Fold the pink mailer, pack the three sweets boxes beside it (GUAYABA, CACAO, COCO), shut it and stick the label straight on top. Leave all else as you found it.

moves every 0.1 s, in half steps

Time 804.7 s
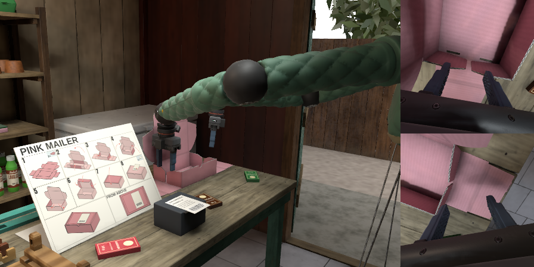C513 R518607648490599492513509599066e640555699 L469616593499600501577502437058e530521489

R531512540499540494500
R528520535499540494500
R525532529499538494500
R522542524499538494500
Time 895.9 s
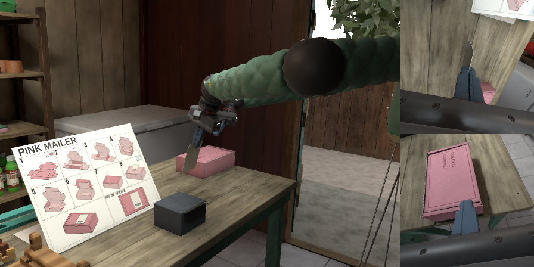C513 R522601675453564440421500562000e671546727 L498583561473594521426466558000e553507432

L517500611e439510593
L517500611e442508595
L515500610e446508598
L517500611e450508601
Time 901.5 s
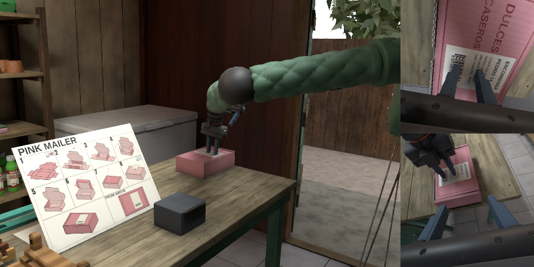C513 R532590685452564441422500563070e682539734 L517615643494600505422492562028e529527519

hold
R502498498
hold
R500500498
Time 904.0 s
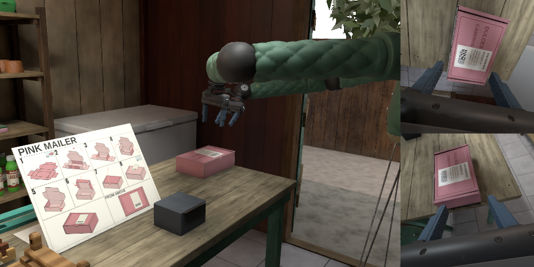C513 R531590685452564441422500563070e682539734 L516579634493600505422491562080e527509506

R502500498
done
